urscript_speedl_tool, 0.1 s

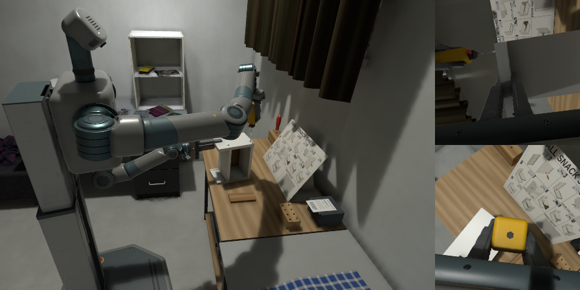R 206 540 1252, 25 92 30, 78 -1 -63, 42. L 39 692 1238, 93 -1 36, 0 100 0, 16. Base. Camera 909, 2 50 87, 100 -4 0

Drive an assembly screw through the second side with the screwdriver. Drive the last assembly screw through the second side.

speedl(in_tool([0.000, 0.000, 0.000, 0.00, 0.00, 0.00]), a=5) # right
rq_move(192) # right
speedl(in_tool([0.000, -0.007, 0.002, 0.06, -0.02, 0.00]), a=5) # left
rq_move(255) # left
set_base([0.000, 0.000, 0.00])
